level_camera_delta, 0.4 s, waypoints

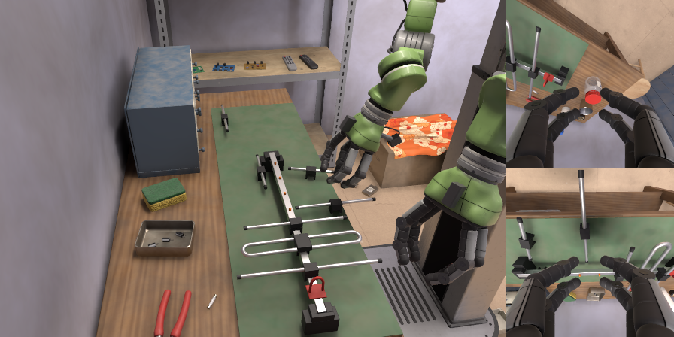R 178 558 751, -43 90 -8, 16 -1 -99, 30, tips 18 -23 147, 18 24 146, -18 23 146, -18 -23 147. L 246 474 417, -34 91 -25, 59 0 -81, 30, tips 19 23 147, 18 -23 146, -18 -22 146, -18 22 146. Base. Camera 683, 0 58 81, 100 1 0

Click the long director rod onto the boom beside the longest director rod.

R509528511501500500499i500500500m500500500r500500499 L500500499500500500501i500500500m500500500r500500500 B500500500
